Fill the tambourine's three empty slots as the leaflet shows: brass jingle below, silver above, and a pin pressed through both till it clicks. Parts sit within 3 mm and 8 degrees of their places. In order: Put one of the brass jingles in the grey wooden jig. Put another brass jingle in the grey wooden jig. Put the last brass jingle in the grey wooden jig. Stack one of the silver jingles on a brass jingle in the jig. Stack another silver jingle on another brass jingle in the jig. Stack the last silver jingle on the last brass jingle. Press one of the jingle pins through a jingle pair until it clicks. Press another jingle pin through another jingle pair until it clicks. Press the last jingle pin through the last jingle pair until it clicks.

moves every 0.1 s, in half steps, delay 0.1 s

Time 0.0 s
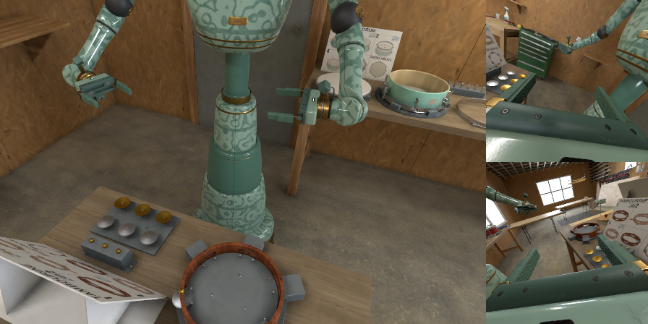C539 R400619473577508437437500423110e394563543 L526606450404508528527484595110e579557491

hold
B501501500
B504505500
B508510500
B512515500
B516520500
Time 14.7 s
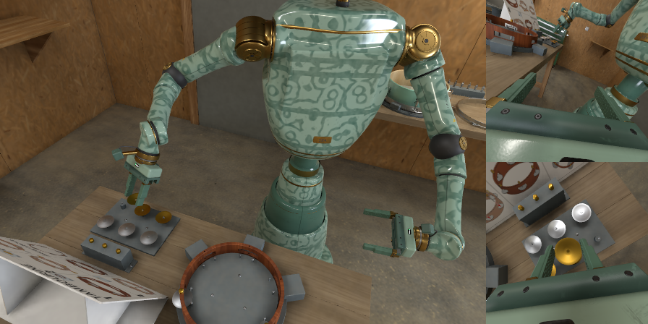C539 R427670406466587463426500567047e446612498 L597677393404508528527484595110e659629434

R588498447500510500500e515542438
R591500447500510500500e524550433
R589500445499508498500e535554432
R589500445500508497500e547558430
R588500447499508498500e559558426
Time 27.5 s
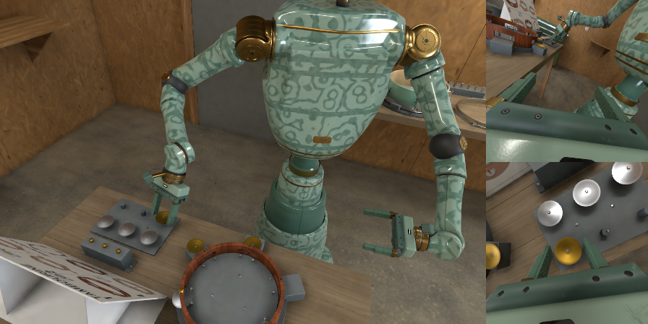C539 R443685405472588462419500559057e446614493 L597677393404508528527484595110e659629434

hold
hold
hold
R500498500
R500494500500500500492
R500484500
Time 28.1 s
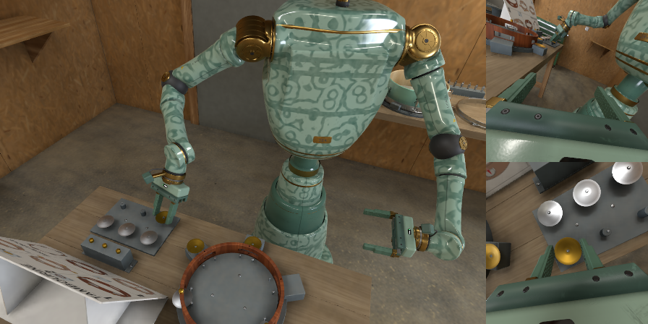C539 R443685405472588462419500559048e446614493 L597677393404508528527484595110e659629434

R500472503e494488505
R506452498500496500500e487478503
R520432490500486500500e475460494
R543430477500480500500e475464481
R571446465500476500500e486486463
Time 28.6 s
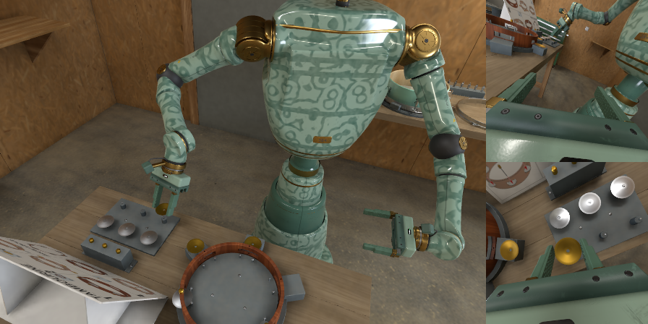C539 R447672402475588460415500552047e441607492 L597677394404508528527484595110e659629434

R590468453500476500500e503520449
R596486448502478499500e520546441
R599496448499480498500e534560440
R600498450499480498500e543562441
R600498450499478498500e549558439
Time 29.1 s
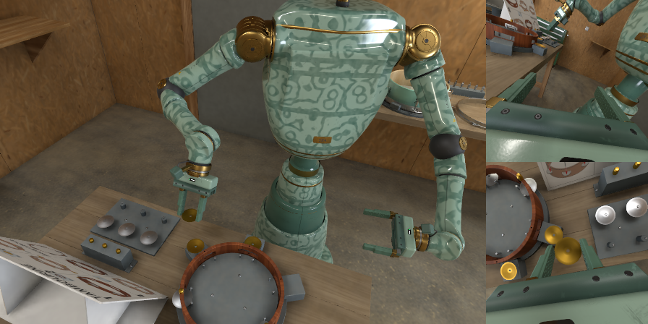C539 R472668389484588456406500534047e447618477 L597677393404508528527484595110e659629434

R599498448500478500500e555554437
R597498449500480500500e559548436
R597498449499480498500e559540436
R599498448499480498500e562534436
R597498449499480498500e565528437
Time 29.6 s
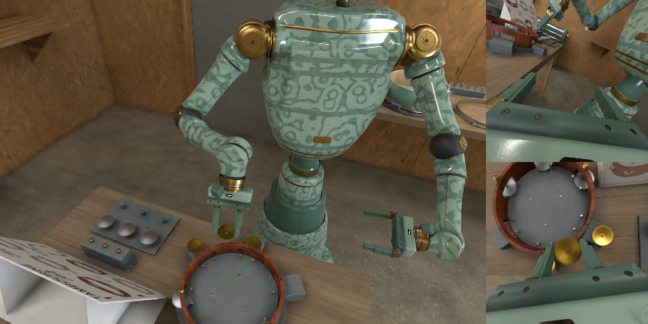C539 R499668374493589454401500515047e463631459 L597677393404508528527484595110e659629434

R599498451499480498500
R599498451500480500500
R597500449498480501500
R596506450497482500500
R594514452499482498500
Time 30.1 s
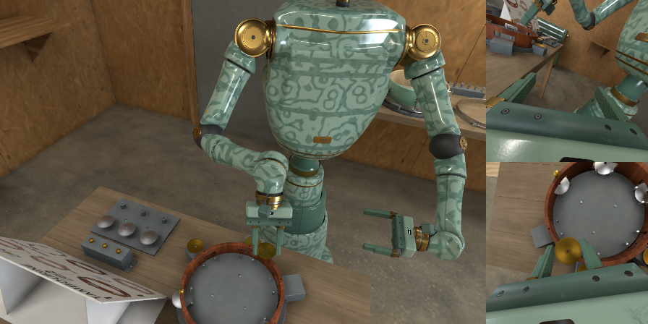C539 R525669360501588453400499497047e481633442 L597677393404508528527484595110e659629434

R591518454499482498500
R579520461499484498500e559494464
R555516473499488498500
R530510487
R509504495499498498500
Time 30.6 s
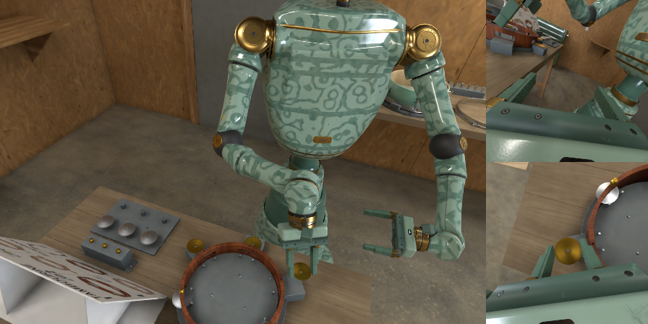C539 R543673351507588454401499485047e494632432 L597677393404508528527484595110e659629434

hold
hold
hold
R498520501
R496540501
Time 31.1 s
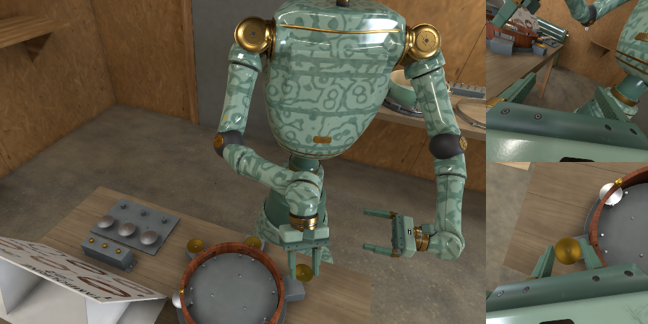C539 R543675351507588453401500485047e494632432 L597677393404508528527484595110e659629434

R493546501
R494540502
R496528501
R498516501
R500506500
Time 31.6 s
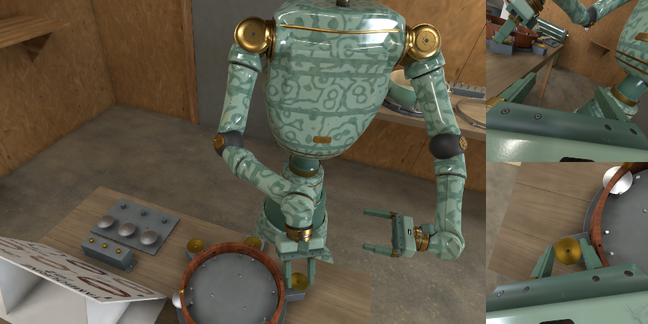C539 R542684351507588453401500485047e494633434 L597677393404508528527484595110e659629434

R500502500
hold
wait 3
R498498501500500500510
hold
hold
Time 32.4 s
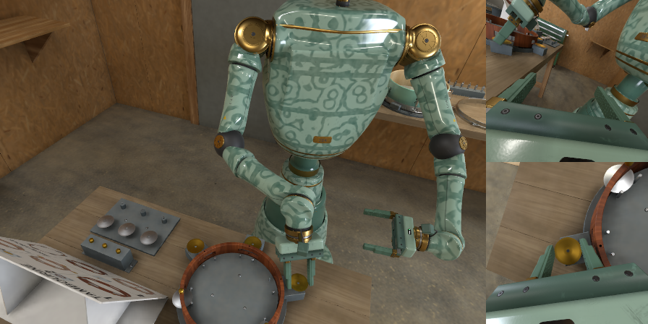C539 R542684351507588453401500485057e494633434 L597677393404508528527484595110e659629434

hold
R500490500
R500472500500502500500
R492448503500504500500
R479426509500506500500
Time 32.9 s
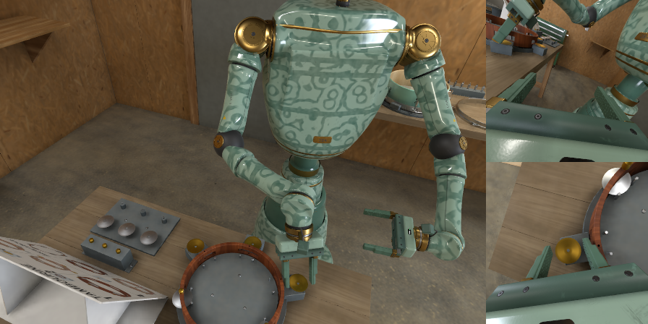C539 R542680351507588453401500485057e493632433 L597677393404508528527484595110e659629434

R454426516500510500500e471500512
R424450526500514500500
R400476535500518500500
R392492537500518500500
R392500537500516500500
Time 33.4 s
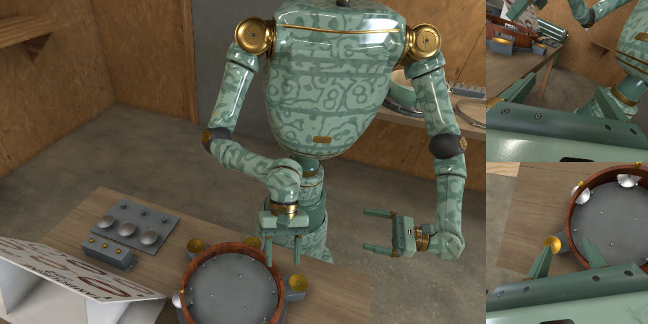C539 R524667357502588452400500497057e479632442 L597677393404508528527484595110e659629434

R392502537498516501500e432492556
R392502537498516501500e435488556
R392502537501516502500e435480556
R392500537500518500500e436472555
R392500537500518500500e438468556
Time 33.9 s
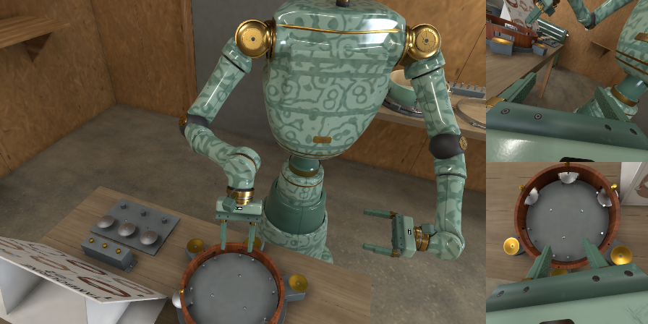C539 R495667367494587452401500512057e461627457 L597677393404508528527484595110e659629434

R394500537498516501500
R394502537498516501500
R394500537500516500500
R394500537501516502500e454452549
R392500537500516503500e461452548
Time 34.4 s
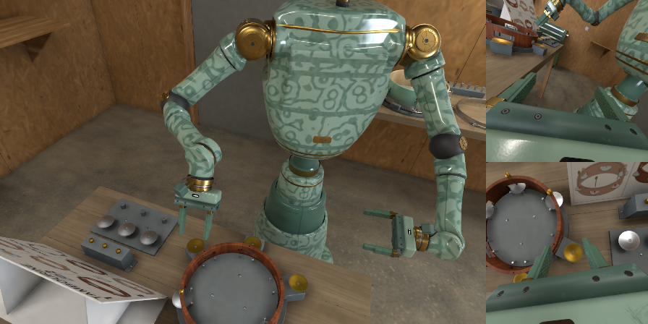C539 R466667377487587452404500527057e446615472 L597677393404508528527484595110e659629434

R392502537498518501500e464448546
R392500537500518500500e468446540
R394500537500516500500
R394500537498516501500
R394502537498516501500e485462530
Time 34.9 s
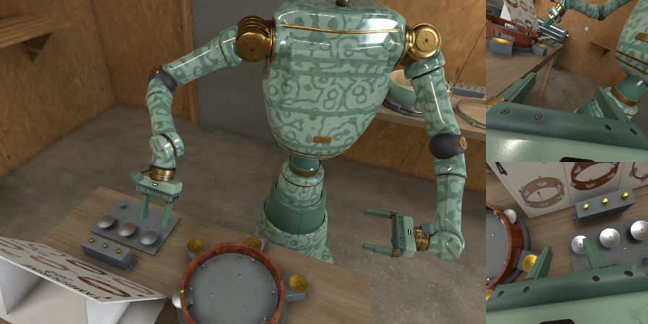C539 R437667387479586454409500541057e437601482 L597677393404508528527484595110e659629434

R394508537498516501500e493478526
R396518536500516500500e499492521
R399530533501516502500
R406540533500516503500
R423540528498514501500
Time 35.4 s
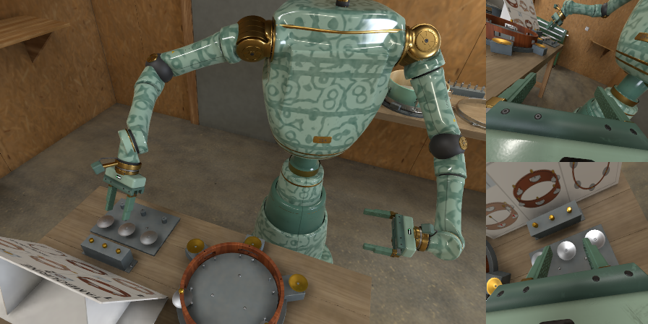C539 R410672396472586457416500554057e437599486 L597677393404508528527484595110e659629434

R445534520498508501500
R469520512501504502500
R489508506
hold
hold
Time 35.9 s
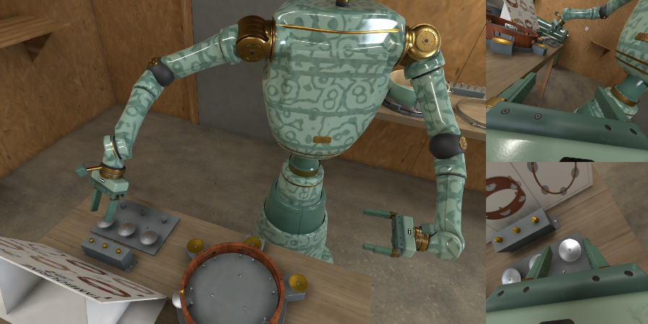C539 R399678400470586458419500559057e437600485 L597677393404508528527484595110e659629434

R500500500
R500504500
R500522500
R497538500
R499536498
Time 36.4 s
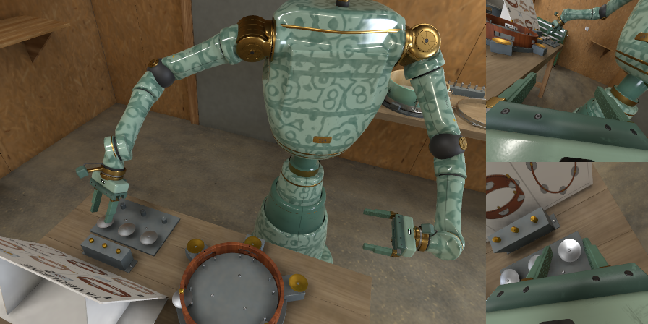C539 R399681400470586459419500559057e439604484 L597677393404508528527484595110e659629434

R500522500
R501508502
hold
hold
hold
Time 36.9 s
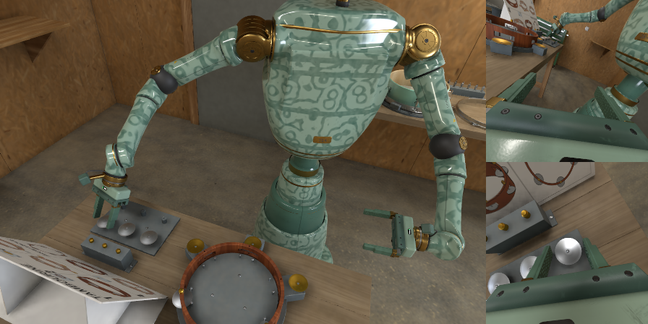C539 R399685400469586459419500559057e440606483 L597677393404508528527484595110e659629434

R500500500497500500485
hold
R501500502500500500500
hold
R500498500500500500492
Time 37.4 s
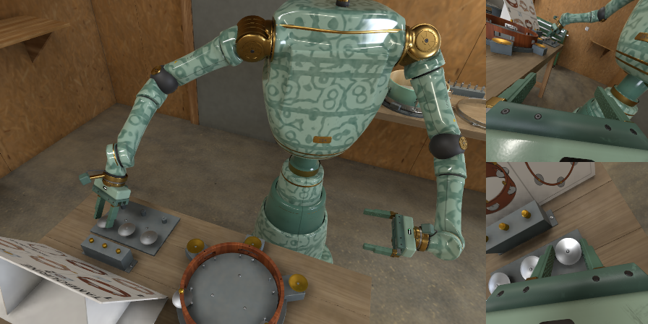C539 R399685400470585458419500559047e440606483 L597677393404508528527484595110e659629434

R500496500
R500486500
R500470500e493484508
R512456499500502500500
R529444492500508500500
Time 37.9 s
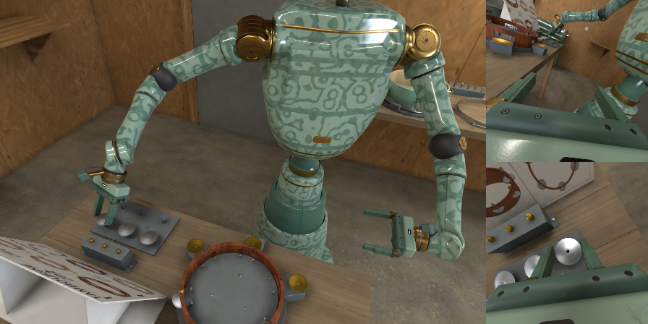C539 R400680400469585458419500559047e438603485 L597677393404508528527484595110e658628434

R556450484502510499500
R580466478502510499500
R593484473500510500500e511528491
R597494472500510500500e519544485
R597496472500508500500e523550477
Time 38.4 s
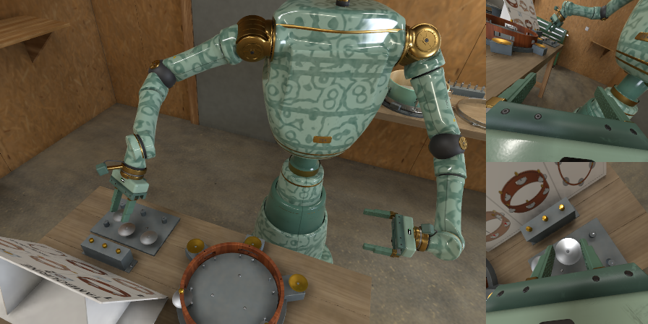C539 R420672394465585461426500567047e440605485 L597677393404508528527484595110e659629434

R599498471500508500500e528554471
R599500471500510500500e536558464
R596498470500510500500e542560462
R596500470500508500500e548560457
R597502472499508498500e555560457
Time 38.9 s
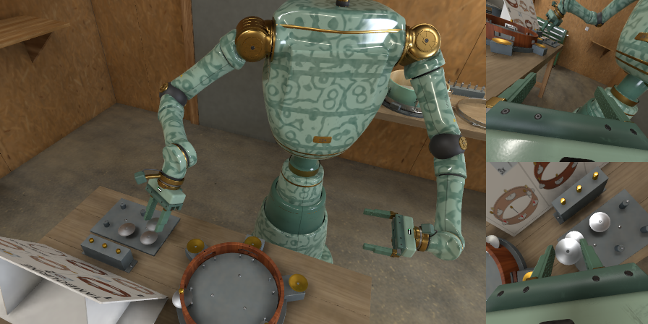C539 R447672386462585465432500573047e450621475 L597677393404508528527484595110e659629434

R596502473499508498500
R593504473500508500500
R578504477500508500500
R555504485
R531502494500502500500
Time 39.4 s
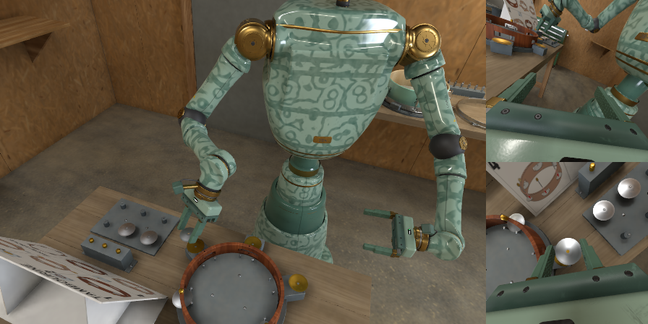C539 R468673379460585467437500578047e464633465 L597677393404508528527484595110e659629434

R512500499
hold
R500500500
hold
R500510500
R500526500
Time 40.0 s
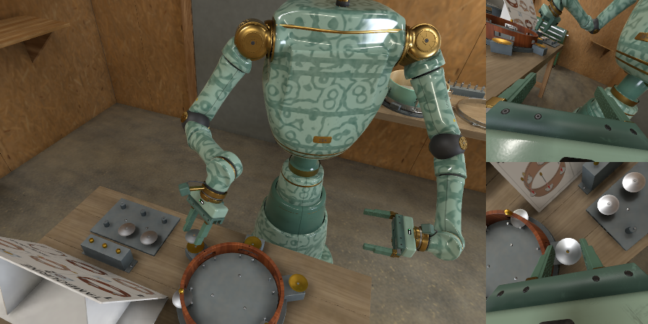C539 R470674379460585467437500578047e466633464 L597677393404508528527484595110e659629434

R499536498
R502534496
R503528498
R503520500
R501510502
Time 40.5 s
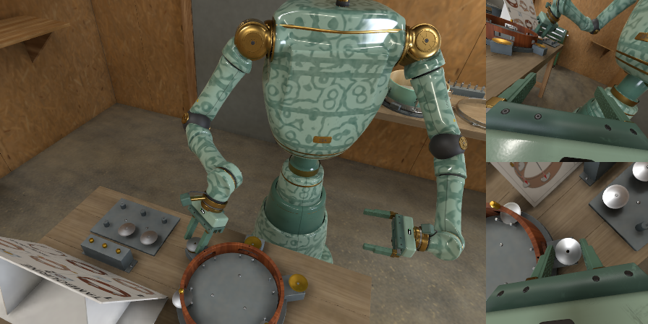C539 R470682378459585467437500578047e466634463 L597677393404508528527484595110e659629434

R500504500
hold
hold
R500502500500500500510
hold
hold
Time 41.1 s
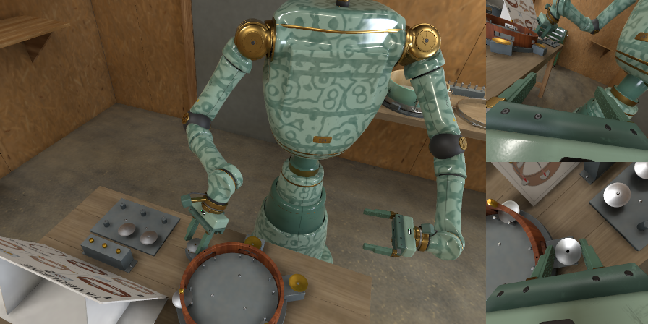C539 R470683378459585467437500578057e467634463 L597677393404508528527484595110e659629434

hold
R498496501500500497500
R498488504503500495500
R496482511510500490500
R476486537516500482500
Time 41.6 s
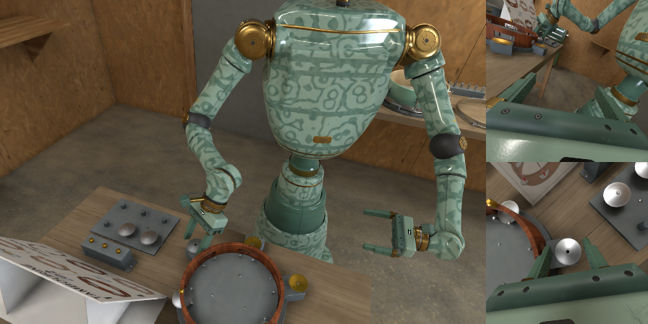C539 R470682379462587469437500578057e466633463 L597677393404508528527484595110e659629434

R455496563520500474500e458478540
R453504567523500472500
R463512557523500472500
R482518529518500478500
R501522504512500486500
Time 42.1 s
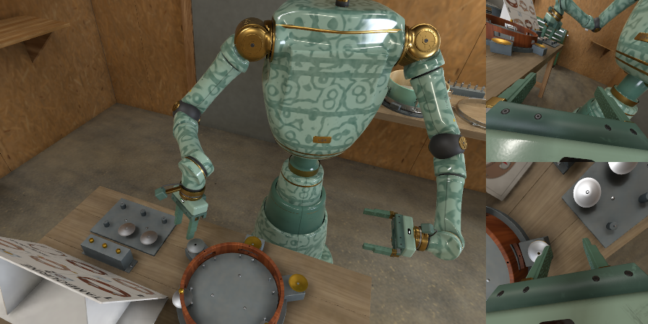C539 R460682393483598486437500578057e457628471 L597677394404508528527484595110e659629434

R518514484
R527504469
R532498460
R535498457
R527500466
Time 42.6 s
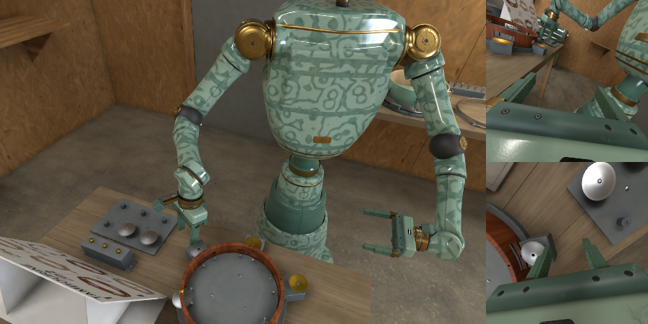C539 R466685386488599490437500578057e462630461 L597677394404508528527484595110e659629434

R517498479
R509498493
hold
hold
R497496502
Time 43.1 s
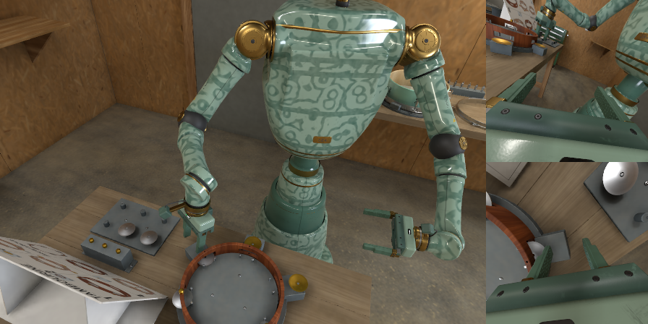C539 R470685382487599490437500578057e464631459 L597677394404508528527484595110e659629434

R494488505
R486464508497498502500
R475444510493494508500e475484517
R444448513489488511500e463476534
R412464518487486513500e451468551
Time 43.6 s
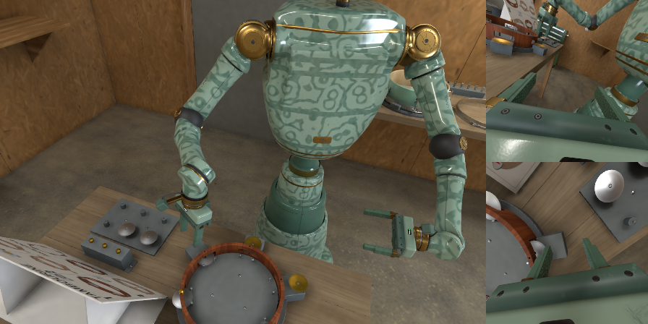C539 R465676384484598486435501576057e458627463 L597677393404507528527484595110e659629434

R395482521485486514500e450464559
R391496519485486514500e457464562
R391504519485486514500e466466560
R392510521484486515500e473470557
R395516521484486515500e481476550
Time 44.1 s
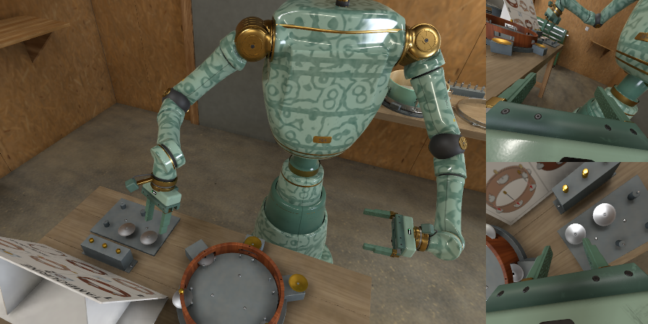C539 R437674389475592470425501566057e447618479 L597677393404508528527484595110e659629434

R404520520487488513500e488482540
R425518515490492510500
R452512510493494508500
R477506506495498504500
hold
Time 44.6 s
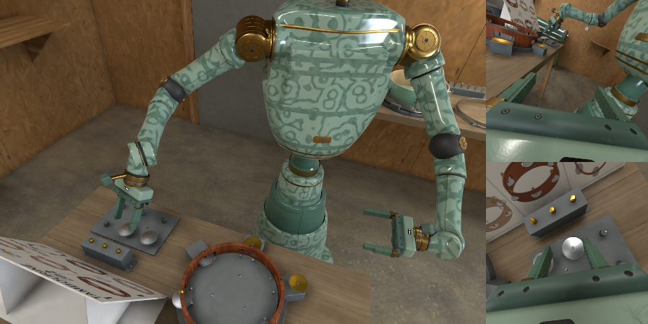C539 R418677393471587460419500559057e445615484 L597677393404508528527484595110e659629434

hold
hold
hold
R500524500
R498544501
R498538501
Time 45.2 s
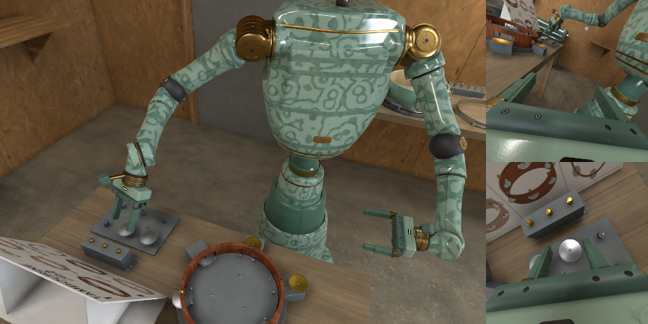C539 R417681393470586459419500559057e447617484 L597677393404508528527484595110e659629434

R501522502
hold
R501502502
hold
hold
R500498500500500500485
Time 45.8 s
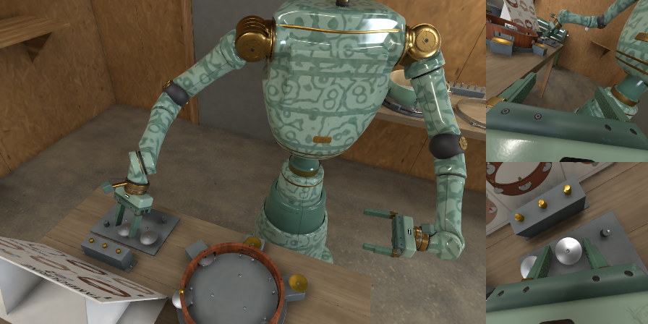C539 R417686393470586459419500559057e448618484 L597677393404508528527484595110e659629434

hold
hold
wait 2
R498496501500500500492
R498486501
R501472502
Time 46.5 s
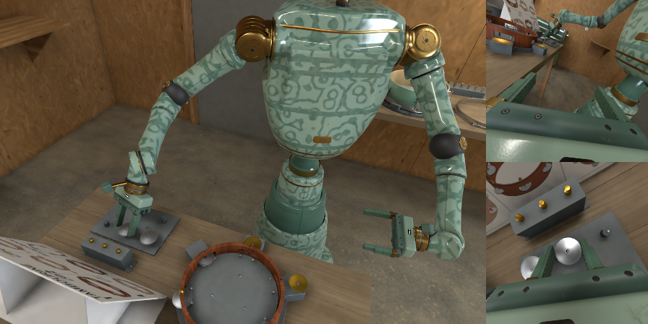C539 R417685393470586459419500559047e447617484 L597677393404508528527484595110e659629434

R508452501500496500500e489482511
R519432498500492500500e482472516
R545430496500488500500e481472515
R575446492500486500500e489484509
R594468490500484500500
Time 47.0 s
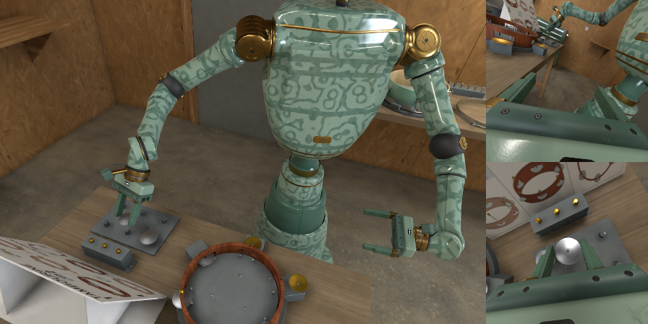C539 R424671392473586457416500554047e444612487 L597677394404508528527484595110e659629434

R603486488502484499500e508512494
R606496486502486499500e515524486
R606498486499486498500e519530482
R607498487499486498500e522534480
R607498487500486500500e527536476
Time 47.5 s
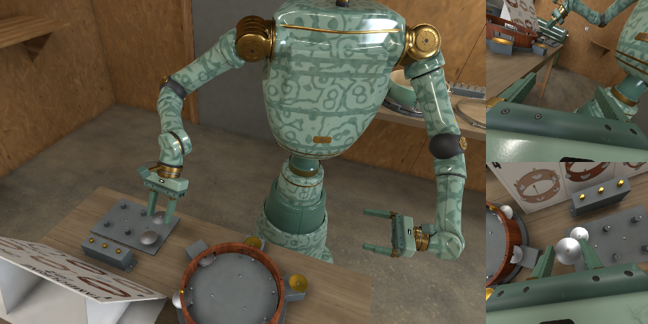C539 R451668389479586454409500542047e448618484 L597677393404508528527484595110e659629434

R607500487500486500500e532538470
R605500489500486500500e537542469
R605500489499486498500e543544467
R604500487499486498500e549544465
R604502487500486500500e553542464
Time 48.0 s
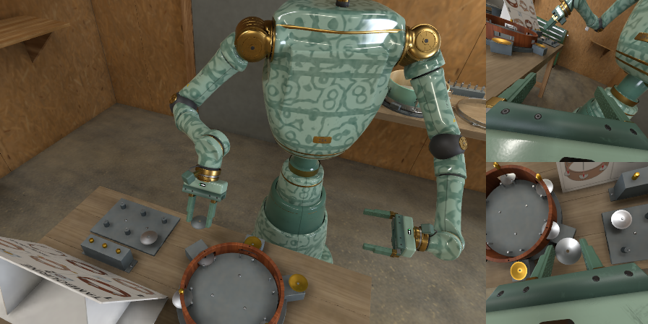C539 R480668385485586452405500530047e458629475 L597677393404508528527484595110e659629434

R605506489500486500500e559540464
R603512488499488498500e561536468
R600518488500488497500e561532470
R582518492500490500500
R559514494500492500500
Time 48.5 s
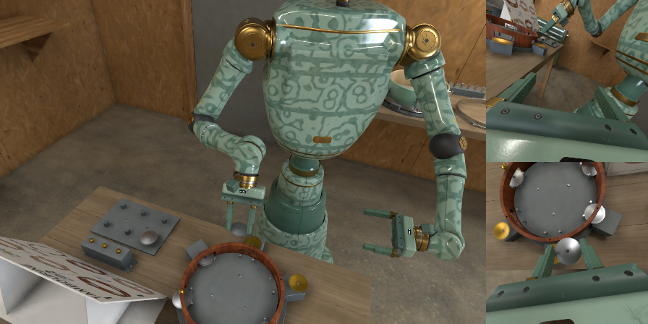C539 R507671382490586451402500519047e474639467 L597677393404508528527484595110e659629434

R532508498
R513502500499498498500
hold
hold
hold
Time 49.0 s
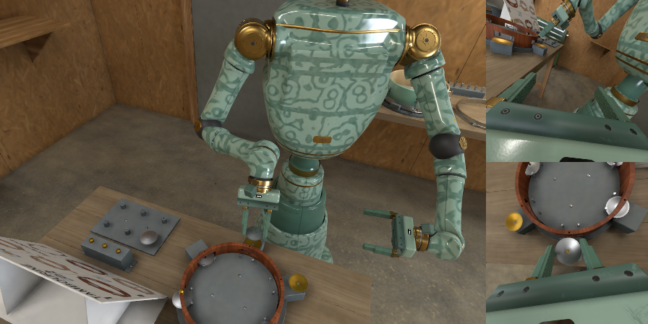C539 R513673381492586450401500516047e476640466 L597677393404508528527484595110e659629434

R499518498
R498536497
R498540497
R498534497
R499524498
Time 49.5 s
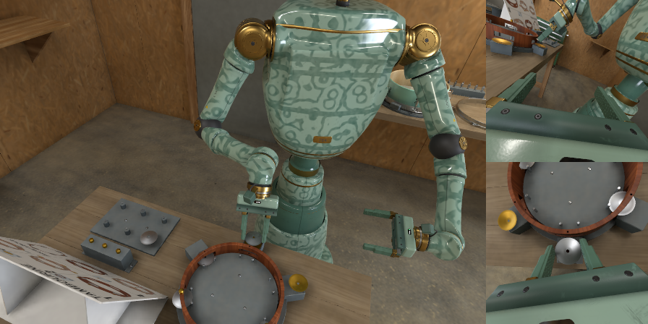C539 R513680381492586450401500516047e475639466 L597677393404508528527484595110e659629434

R500514500
R500508500
R500502500
hold
hold
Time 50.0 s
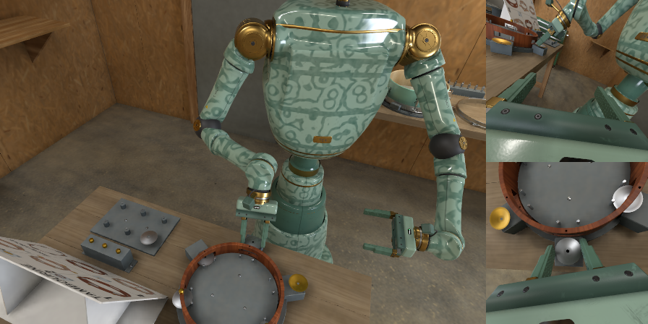C539 R512683380492586450401500516047e475639466 L597677393404508528527484595110e659629434

R500500500500500500510
hold
hold
hold
R501498504506502498500
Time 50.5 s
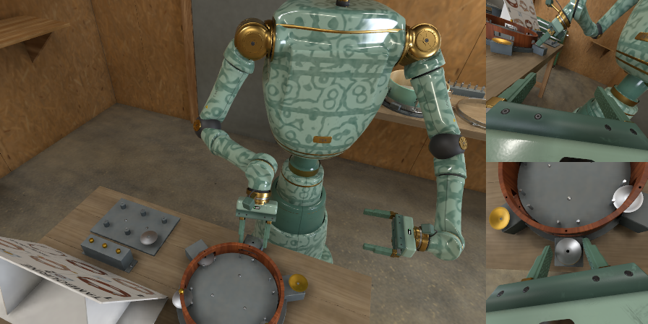C539 R512683380492586450401500516057e475639466 L597677393404508528527484595110e659629434

R501498512519508495500
R504496518528512493500
R505498519528514493500e538514483
R507500522528514493500
R508502524529514492500
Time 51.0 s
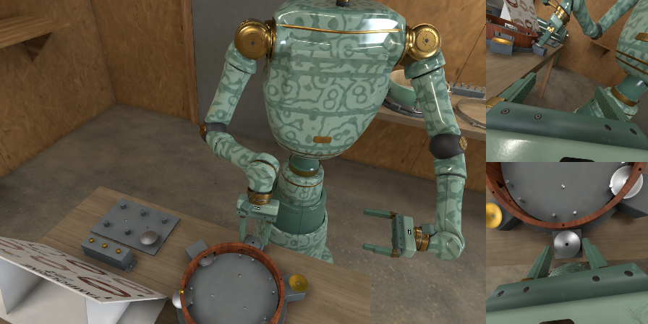C539 R514683385493595470404501526057e482642463 L597677393404508528527484595110e659629434

R510502525529514492500
R512506529529514492500
R510504523523510494500
R504502512
hold
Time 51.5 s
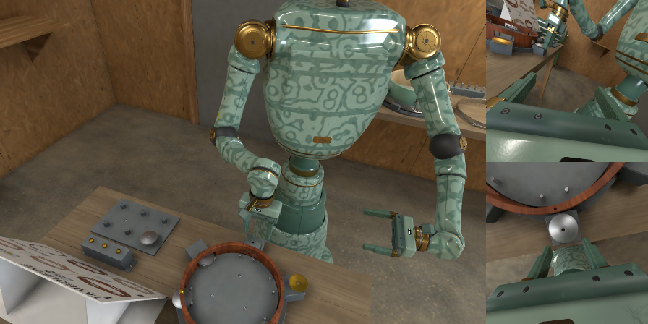C539 R516684390497600492407500536057e489644459 L597677393404508528527484595110e659629434

R500500503
hold
R500502500503500500475
R498506497508502497500
R496506495509502495500
R499504496
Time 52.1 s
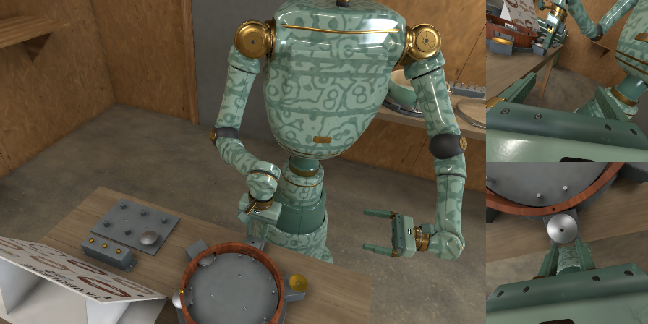C539 R516685390499600496407500537032e490643458 L597677393404508528527484595110e659629434

R497502490
R492500481
R489498473
R488498469
R489500473500500500497e505494481
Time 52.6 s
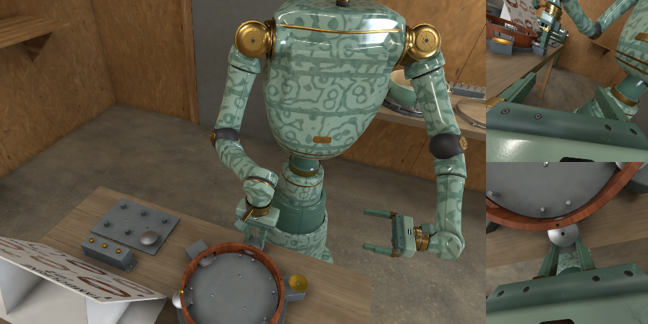C539 R514685384499600497407500537032e490642453 L597677393404508528527484595110e659629434

R492498481
R495498491
hold
R499500498
hold
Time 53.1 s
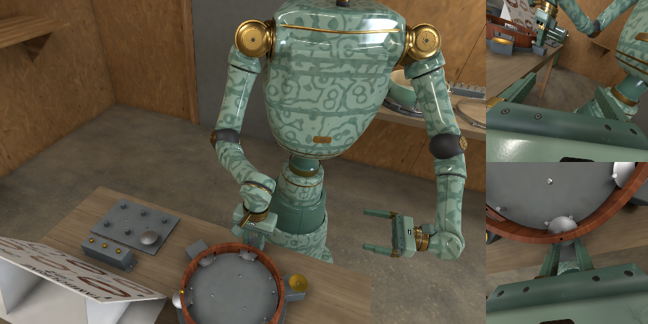C539 R512685382499600497407500537029e491641451 L597677393404508528527484595110e659629434

R500500500500500500503
hold
hold
hold
R502496506500500500525
R503488510
